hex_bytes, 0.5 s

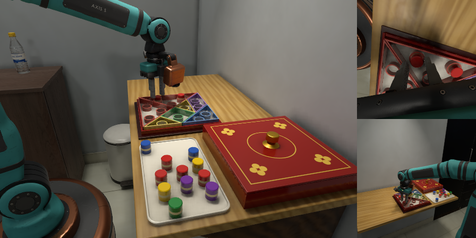R -81 311 805, 0 100 0, 74 0 67, 33. Camera 366, 0 46 89, 100 0 0

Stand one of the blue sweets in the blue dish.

438460749800800800B34
